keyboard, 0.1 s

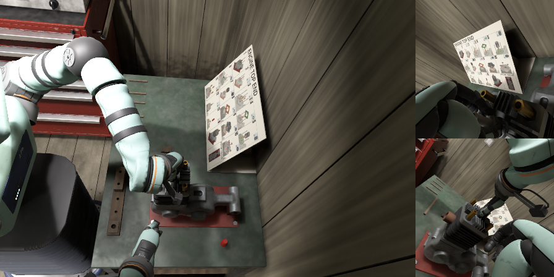R -39 716 145, 7 98 20, 34 -21 91, 14, tips 14 20 91, 14 58 92, 6 36 62. L 1 742 331, 0 100 0, -43 0 -90, 11, tips 15 -27 103, 20 -50 104, 5 -51 105. Base. Camera 1797, 11 85 52, 99 -13 0

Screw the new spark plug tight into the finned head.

R> x1 L> w1 e5 x11
